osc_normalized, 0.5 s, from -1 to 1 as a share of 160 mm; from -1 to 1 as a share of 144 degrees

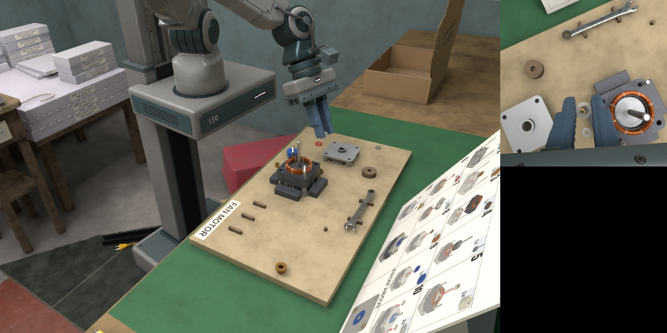R 507 -53 138, 44 -9 -90, -21 -98 0, 15. Camera 890 -703 545, -57 61 -55, 75 65 -5

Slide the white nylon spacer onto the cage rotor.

[-0.192, -0.279, 0.098, -0.002, 0.001, -0.047, 0.81]
